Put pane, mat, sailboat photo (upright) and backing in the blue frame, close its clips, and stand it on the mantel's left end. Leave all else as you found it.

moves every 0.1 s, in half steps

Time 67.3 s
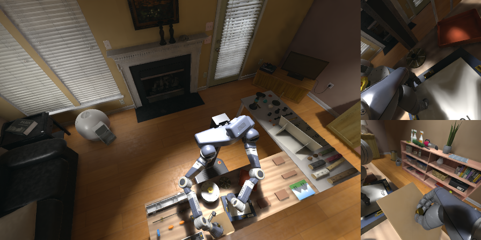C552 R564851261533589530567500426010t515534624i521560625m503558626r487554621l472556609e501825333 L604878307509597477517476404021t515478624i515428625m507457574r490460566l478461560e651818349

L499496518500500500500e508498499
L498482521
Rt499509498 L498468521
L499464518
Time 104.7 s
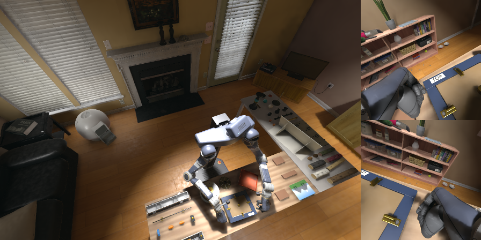C552 R586888277533594507521500402000t521544580i517548625m506543575r490541566l478539560e511855357 L657878293467594493478500598000t521456580i518453624m506457574r490460566l478462560e689853395

R505500502500498500500 L500510511500496500500
R510502502500496500500 L502522519500492500500
R510504502500496500500 L501536517
R510502502500496500500 L499544512500496500500
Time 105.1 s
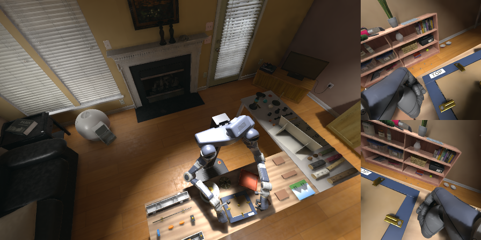C552 R587889278533594508524500403000t521544580i517548625m506543575r490541566l478539560e511855356 L657884296467594492475500597000t521456580i518453624m506457574r490460566l478462560e687856399

R511502500500496500500 L496540506
R512502501500496500500 L496528502
R513500505 L491514500
R516500506 L484504498
